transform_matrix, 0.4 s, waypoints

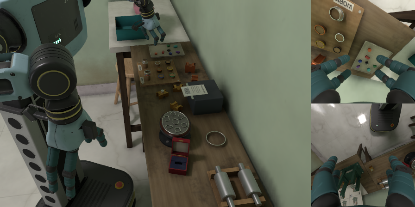R 352 -342 264, 0 0 -100, 0 100 0, 112, tips 19 -66 131, 19 66 131, -19 66 131, -19 -66 131. L 216 510 97, 15 19 -97, -78 63 0, 52, tips 19 34 117, 19 -34 117, -19 -34 117, -19 34 117. Base. Camera 620 -629 717, -26 72 -64, 95 32 -1
right matrix: -1.000 0.000 -0.002 0.352 0.000 1.000 0.001 -0.342 0.002 0.001 -1.000 0.264; gripper: 0.112; thumb: 0.019 -0.066 0.131; index: 0.019 0.066 0.131; middle: -0.019 0.066 0.131; ring: -0.019 -0.066 0.131
left matrix: -0.608 -0.779 0.153 0.216 -0.756 0.627 0.187 0.510 -0.242 -0.002 -0.970 0.097; gripper: 0.052; thumb: 0.019 0.034 0.117; index: 0.019 -0.034 0.117; middle: -0.019 -0.034 0.117; ring: -0.019 0.034 0.117
base: 0.000 0.000 0.000

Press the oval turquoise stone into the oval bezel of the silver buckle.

right matrix: -1.000 0.000 -0.001 0.353 0.000 1.000 0.001 -0.342 0.001 0.001 -1.000 0.263
left matrix: -0.609 -0.778 0.154 0.231 -0.755 0.628 0.187 0.539 -0.242 -0.002 -0.970 0.097; gripper: 0.032; thumb: 0.019 0.024 0.109; index: 0.019 -0.024 0.109; middle: -0.019 -0.024 0.109; ring: -0.019 0.023 0.109
